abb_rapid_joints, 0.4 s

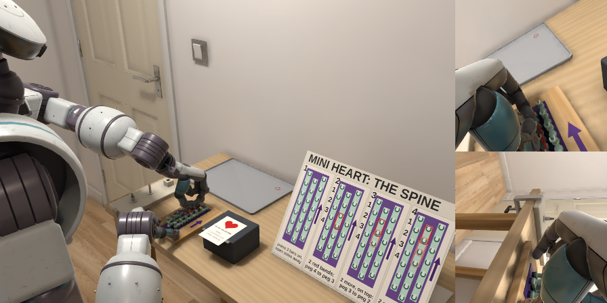R joints 25 14 -50 127 12 -54 -62, 463 191 29, 76 20 -62, -20 98 7, 43, tips 13 15 151, 21 103 153, 8 55 93. L joints 80 63 -84 129 27 -74 88, 589 227 42, 0 -6 -100, -98 -21 1, 0, tips 24 -48 134, 28 -63 136, 9 -55 86. Torso joints 475. Camera 20 -893 832, 48 76 -44, 83 -55 -5
T_ROB_R: MoveAbsJ [25.2,14.2,-50.4,126.9,12.4,-53.6,-62.3], vmax, fine, tool0;
T_ROB_R: g_MoveTo 43.2;
T_ROB_R: Set_thumb [12.9,15.4,151.2];
T_ROB_R: Set_index [21.4,103.4,152.7];
T_ROB_R: Set_middle [8.3,54.5,93.2];
T_ROB_L: MoveAbsJ [80.2,63.1,-83.5,128.5,27.2,-73.8,88.2], vmax, fine, tool0;
T_ROB_L: g_MoveTo 0.0;
T_ROB_L: Set_thumb [24.1,-47.8,133.7];
T_ROB_L: Set_index [27.9,-63.5,135.8];
T_ROB_L: Set_middle [8.8,-54.6,85.5];
Set_torso [474.8];

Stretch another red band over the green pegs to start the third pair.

T_ROB_R: MoveAbsJ [25.7,14.2,-50.6,125.6,13.0,-54.2,-62.4], vmax, fine, tool0;
T_ROB_R: g_MoveTo 40.7;
T_ROB_R: Set_thumb [23.1,15.4,151.9];
T_ROB_R: Set_index [26.4,98.9,153.9];
T_ROB_R: Set_middle [8.7,54.5,93.2];
T_ROB_L: MoveAbsJ [78.8,63.3,-83.9,130.3,22.1,-75.1,90.7], vmax, fine, tool0;
T_ROB_L: Set_thumb [25.1,-56.9,129.2];
T_ROB_L: Set_index [29.9,-55.5,130.2];
T_ROB_L: Set_middle [8.8,-54.6,82.5];
